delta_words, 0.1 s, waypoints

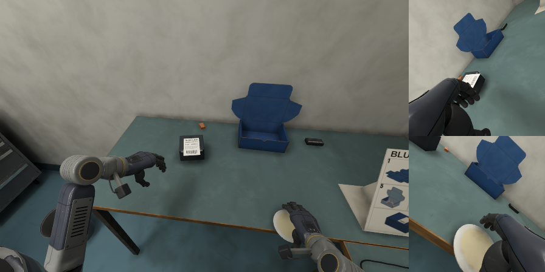R 296 632 232, 2 98 22, 12 -22 97, 96, tips 15 -22 117, 21 117 118, 4 115 120, -13 117 116, -28 113 96. L -175 498 353, 14 98 16, -63 21 -75, 55, tips 15 -12 124, 21 -81 125, 4 -82 125, -13 -82 122, -27 -85 110. Base. Camera 645, 0 66 75, 100 0 0

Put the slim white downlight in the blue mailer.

R left 2 up 2 near 11 tipaway 9 tipright 1t500505503i500494504m500495503r500493505l500494505 L left 1 up 1 near 1 tipaway 0 open 1t500501500i500500500m500500500r500500500l500501500
